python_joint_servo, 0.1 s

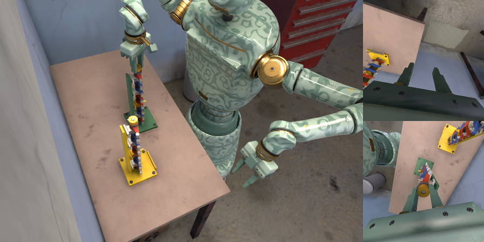R joints 156 27 -123 111 159 -88 163, 435 -119 335, 0 0 -100, 96 28 0, 28. L joints 62 107 -53 136 103 -65 42, 405 400 206, 42 -9 -90, 21 98 0, 48. Torso joints 225. Base. Camera 869 511 1018, -46 -40 -80, -74 67 8
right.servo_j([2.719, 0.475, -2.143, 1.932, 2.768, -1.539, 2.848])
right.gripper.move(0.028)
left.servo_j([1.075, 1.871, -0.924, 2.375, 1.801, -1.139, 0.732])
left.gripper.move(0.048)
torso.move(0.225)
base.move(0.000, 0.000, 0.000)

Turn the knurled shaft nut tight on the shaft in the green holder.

right.servo_j([2.719, 0.478, -2.142, 1.938, 2.757, -1.530, 2.849])
right.gripper.move(0.039)
